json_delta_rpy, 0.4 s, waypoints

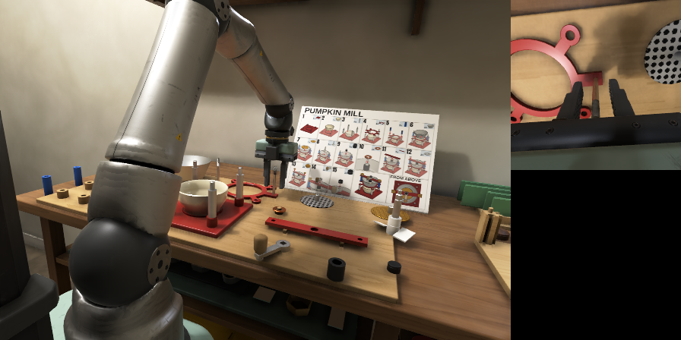R 561 -24 865, 0 0 -100, 0 -100 0, 35. Base. Camera -199 -274 1117, 89 37 -26, 39 -92 5

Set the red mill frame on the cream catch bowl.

{"arm": {"position": {"x": 0.0, "y": 0.0, "z": -14.0}, "rotation": {"roll": 0.2, "pitch": 0.1, "yaw": -0.4}}, "base": {"forward": 0.1, "left": 0.5, "turn_left": 0.0}}
